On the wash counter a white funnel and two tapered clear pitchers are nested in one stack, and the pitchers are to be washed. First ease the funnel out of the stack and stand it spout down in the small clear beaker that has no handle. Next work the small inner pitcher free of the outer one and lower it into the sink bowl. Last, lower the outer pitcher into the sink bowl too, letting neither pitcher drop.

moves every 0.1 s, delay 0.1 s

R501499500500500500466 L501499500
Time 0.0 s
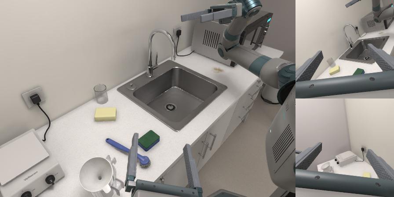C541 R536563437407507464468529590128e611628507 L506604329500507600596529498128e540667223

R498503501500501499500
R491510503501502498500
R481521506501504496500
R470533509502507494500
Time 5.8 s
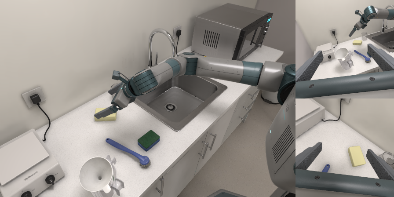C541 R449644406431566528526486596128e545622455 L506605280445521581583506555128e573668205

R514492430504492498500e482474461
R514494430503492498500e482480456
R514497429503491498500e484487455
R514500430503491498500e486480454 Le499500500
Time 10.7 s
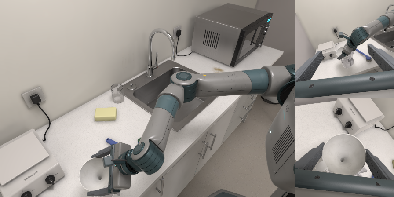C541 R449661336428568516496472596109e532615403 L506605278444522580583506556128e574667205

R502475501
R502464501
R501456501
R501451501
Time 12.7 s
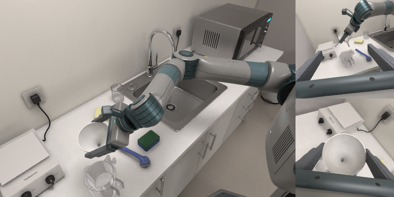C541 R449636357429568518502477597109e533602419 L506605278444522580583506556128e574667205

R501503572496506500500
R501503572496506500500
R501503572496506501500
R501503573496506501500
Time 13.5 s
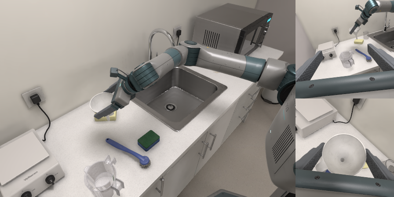C541 R448638403430569520514485598109e544607454 L506605278444522580583506556128e574667205

R501503572496507501500
R501503572496506501500
R502503573496506501500
R502502573496506501500
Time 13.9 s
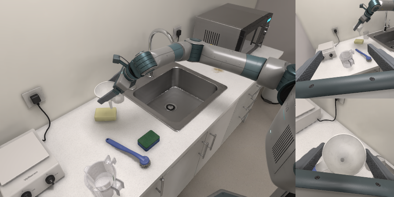C541 R448639425432569522521489597109e552610468 L506605278444522580583506556128e574667205

R502503573496506501500
R501503572496506501500
R501503572496506501500
R501502572496506501500e523503523
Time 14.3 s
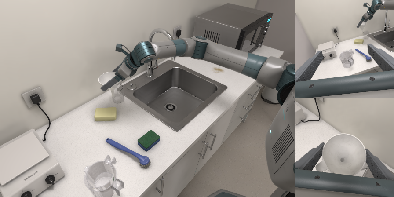C541 R448641448433570523527494596109e561612478 L507605278444522580583506556128e574667205

R501503569497506501500e521501520
R501503564497505501500
R502502552497504501500
R502501539498503501500
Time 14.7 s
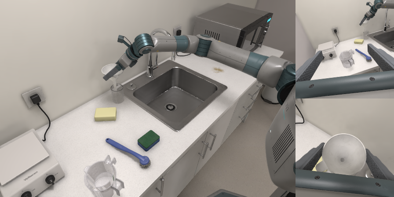C541 R448642469434571525533498594109e568613485 L507605278444522580583506556128e574667205

R502500523
R501499512
R501499504500501500500
hold
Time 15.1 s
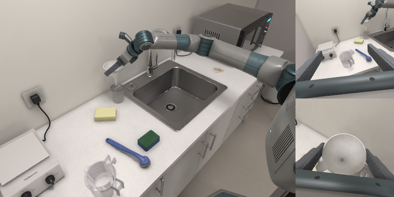C541 R448642477434570525535499594109e571614488 L507605278444522580583506556128e574667205

hold
hold
R502506501
R502514501
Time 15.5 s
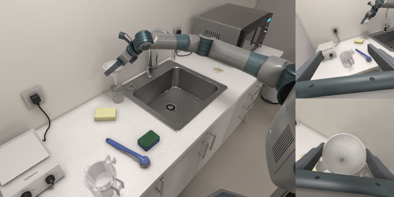C541 R448642477434571525535499594109e571614488 L506605278444522580583506556128e574667205

R502525501
R502531501
R502536501501500500500
R502538500
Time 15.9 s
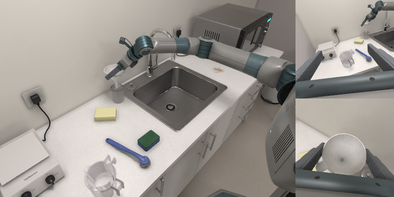C541 R448650477434571525535499594109e571617488 L506605278444522580583506556128e574667205

R502536500
R502532500
R501525500
R502521501
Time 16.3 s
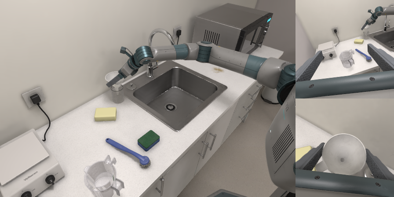C541 R448661477434571526535498594109e572623488 L506605278444522580583506556128e574667205

R501516500
R501514500
R501509500
R502504501500500500519
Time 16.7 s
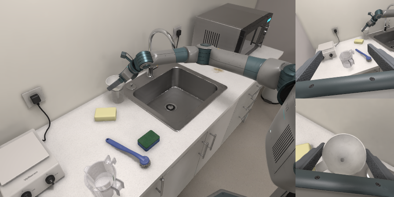C541 R448667477434571526535498594109e573627488 L507605278444522580583506556128e574667205

R502501501
hold
hold
hold
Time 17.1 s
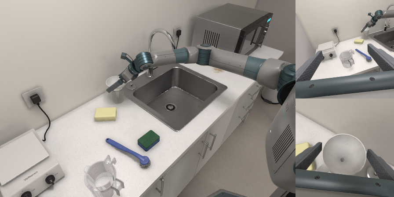C541 R448668477434571526535498594128e573627488 L507605278444522580583506556128e574667205

hold
R507493498
R514486496
R522476493
R527471489500499500500e512484512
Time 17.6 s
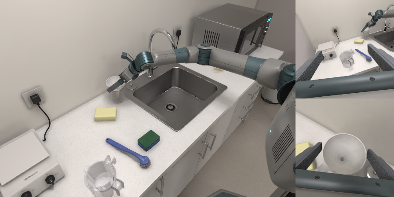C541 R449667476434571526535498594128e574627488 L506605278444522580583506556128e574667205

R528470481500497500500
R525474471500493499460
R518482459501487498460
R511490449501481497460
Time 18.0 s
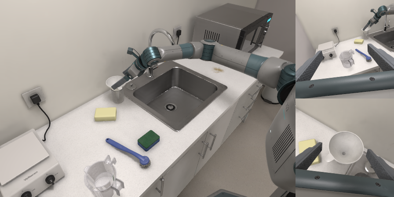C541 R457658471433570524533498595113e578622492 L507605278444522580583506556128e574667205

R506496441501478497470
R504499437500476497500
R504499436500475498500
R504500435500475498500
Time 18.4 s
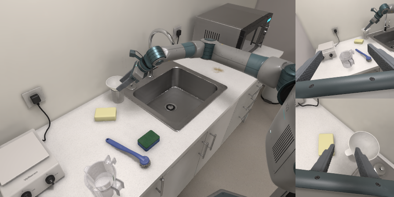C541 R460656454432572511512496599058e577621492 L506605278444522580583506556128e574667205

R504500436500475498500e484497488
R504500435500475497500
R504500435501475497500
R504500436501475497500
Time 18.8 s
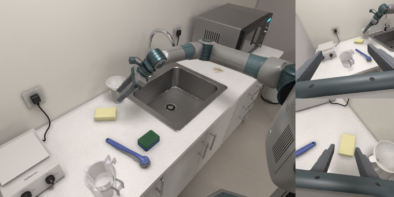C541 R461656433433574493484496599058e573621489 L507605278444522580583506556128e574667205

R505500435500475498500
R505500436500475498500
R506499436500475498500
R506500437500475497500
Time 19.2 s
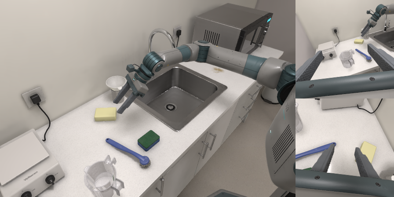C541 R461656413440576476458495591058e566620483 L506605278444522580583506556128e574667205

R506499437500475497500
R506500437500475497500
R507499437501475498500e472498466
R507499437501475498500e472499463
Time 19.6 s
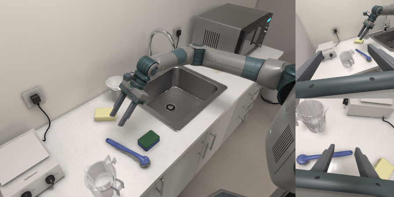C541 R463657393451578462435497576058e558620474 L506605278444522580583506556128e574667205

R508499438500475498500e472499461
R508500441500477498500
R506500452500481498500
R505499464500485499500
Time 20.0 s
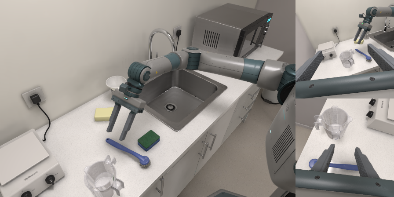C541 R465657373465580451417498556058e550620463 L506605278444522580583506556128e574667205

R504498478
R503498489500495500500
hold
hold
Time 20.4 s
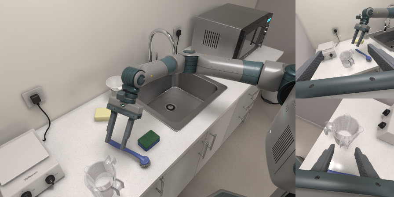C541 R465657363472580447411499545058e545620456 L506605278444522580583506556128e574667205

hold
hold
R500504498
R498510494
R496517489
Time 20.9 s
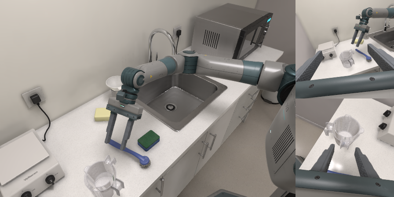C541 R465657363473580447410499544058e545620456 L507605278444522580583506556128e574667205

R494521486500499499500
R493522485
R494521486
R495517488
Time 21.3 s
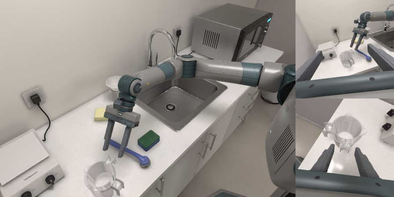C541 R463664358474580447410500543058e543623451 L506605278444522580583506556128e574667205

R497514490
R498509494
hold
hold
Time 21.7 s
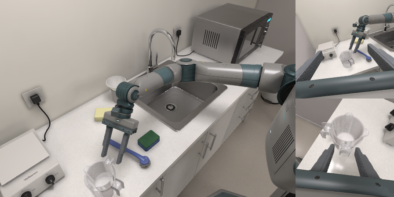C541 R461669355474580447410500543058e542626448 L506605278444522580583506556128e574667205

hold
R502499501500500500466
hold
hold
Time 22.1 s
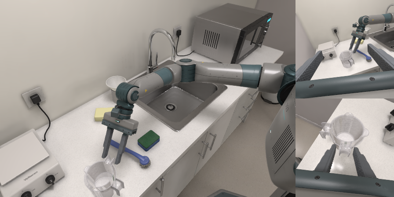C541 R461669355474581447410500543034e542626447 L506605278444522580583506556128e574667205

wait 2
R501499500500500501494
R501498500
R501496500
R501493500
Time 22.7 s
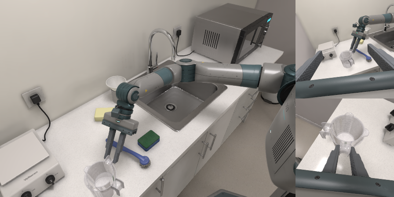C541 R461669355474580447410499543028e542626447 L506605278444522580583506556128e574667205

R501485500
R501477499
R501468499
R501462498
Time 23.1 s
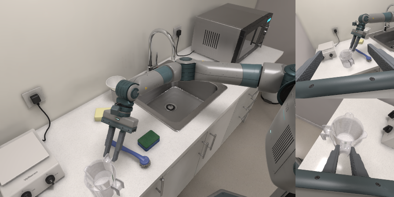C541 R461665355474580447410499543028e542624447 L506605278444522580583506556128e574667205

R500457498
R500456498
R500460498
R501469499
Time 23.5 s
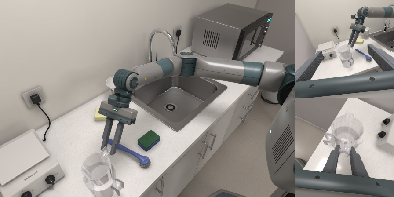C541 R461652354474580447410499543028e540617446 L506605278444522580583506556128e574667205

R501480499
hold
hold
hold
